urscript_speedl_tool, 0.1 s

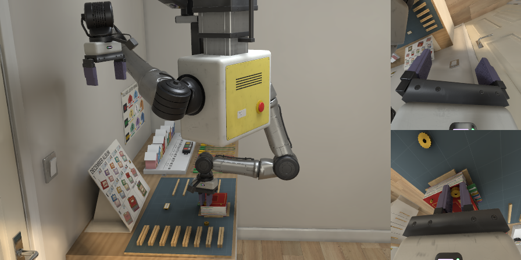R 17 785 1662, 0 100 -1, -91 1 41, 19. L -258 184 1221, 3 100 -1, -62 1 -78, 94. Base. Camera 855, -1 27 96, 100 3 0

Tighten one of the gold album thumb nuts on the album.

speedl(in_tool([0.000, 0.000, 0.000, 0.00, -0.01, -0.03]), a=5) # right
rq_move(177) # right
speedl(in_tool([0.000, 0.000, 0.000, 0.00, 0.00, 0.00]), a=5) # left
rq_move(0) # left
set_base([0.000, 0.000, 0.00])
